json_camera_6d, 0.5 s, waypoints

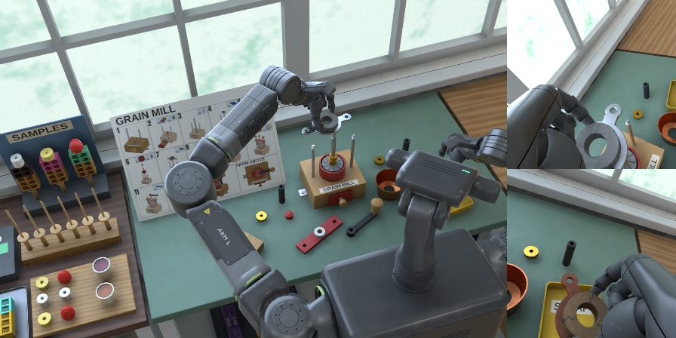R 492 -9 1632, -24 62 75, -2 -77 64, 34, tips 15 13 124, 15 78 125, 6 45 63, -10 43 56, -22 42 51. L 177 -121 1533, 33 69 64, -41 72 -56, 33, tips 15 -13 124, 16 -79 125, 6 -45 62, -10 -42 56, -22 -42 51. Base. Camera 1387, -7 -64 -77
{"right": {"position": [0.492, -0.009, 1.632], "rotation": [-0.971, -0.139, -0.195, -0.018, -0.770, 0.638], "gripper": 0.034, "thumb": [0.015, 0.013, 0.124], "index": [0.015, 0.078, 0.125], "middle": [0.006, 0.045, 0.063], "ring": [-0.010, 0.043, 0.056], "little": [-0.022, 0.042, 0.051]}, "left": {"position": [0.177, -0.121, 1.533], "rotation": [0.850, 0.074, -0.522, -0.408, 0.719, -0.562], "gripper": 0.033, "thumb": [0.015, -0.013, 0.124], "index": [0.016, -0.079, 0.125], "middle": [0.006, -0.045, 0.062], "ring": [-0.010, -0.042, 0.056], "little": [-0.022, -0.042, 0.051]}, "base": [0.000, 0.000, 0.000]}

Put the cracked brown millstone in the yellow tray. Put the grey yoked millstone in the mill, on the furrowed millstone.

{"right": {"position": [0.503, 0.024, 1.671], "rotation": [-0.965, -0.234, -0.116, 0.111, -0.768, 0.630], "gripper": 0.019, "thumb": [0.015, 0.031, 0.122], "index": [0.017, 0.060, 0.122], "middle": [0.006, 0.045, 0.062], "ring": [-0.010, 0.042, 0.056], "little": [-0.022, 0.042, 0.051]}, "left": {"position": [0.200, -0.115, 1.558], "rotation": [0.799, 0.146, -0.584, -0.506, 0.688, -0.521], "gripper": 0.018, "thumb": [0.016, -0.032, 0.121], "index": [0.017, -0.061, 0.123], "middle": [0.006, -0.045, 0.063], "ring": [-0.010, -0.043, 0.056], "little": [-0.021, -0.042, 0.051]}, "base": [0.000, 0.000, 0.000]}
